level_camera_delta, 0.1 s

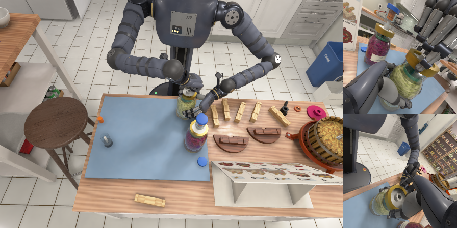R 110 676 542, 0 100 0, 87 0 50, 47, tips 16 3 125, 16 86 125, 6 45 63, -10 43 56, -22 42 51. L 109 779 538, -90 41 15, 17 0 99, 88, tips 15 7 124, 21 -95 126, 4 -95 125, -13 -95 122, -28 -94 107. Base. Camera 874, 4 85 53, 100 -4 0

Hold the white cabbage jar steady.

R501502498500500500485t500540494i503462492m500500500r500500500l501499501 L501501498500500500486t501460503i500521500m500516499r500506501l500505502 B500500500
